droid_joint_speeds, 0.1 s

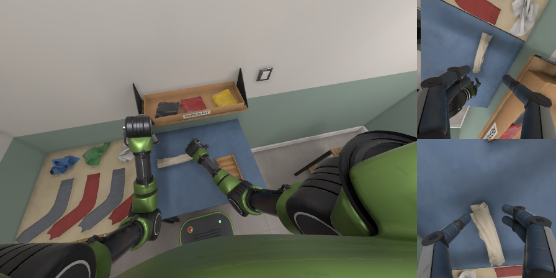R joints -26 10 72 -31 -49 -132, 556 -41 873, 5 0 -100, -99 15 -5, 55, tips 0 -36 145, 12 35 147, -12 35 147. L joints -13 9 125 -19 -88 -158, 546 156 1172, 15 -1 -99, 95 26 15, 55, tips 0 37 145, 12 -35 147, -12 -35 147. Torso joints 798. Base. Camera 101 -15 1789, 51 -12 -85, -23 -97 0

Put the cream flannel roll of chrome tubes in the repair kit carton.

[0.02, 0.05, -0.08, 0.00, 0.03, 0.00, 0.57, 0.000, 0.000, 0.000, 0.000, 0.000, 0.000, 0.000, 0.000, 0.000, 0.17, -0.30, -0.18, 0.15, 0.48, -0.16, 0.56, 0.000, 0.000, 0.000, 0.000, 0.000, 0.000, 0.000, 0.000, 0.000, 0.000, 0.000, 0.000, 0.00]
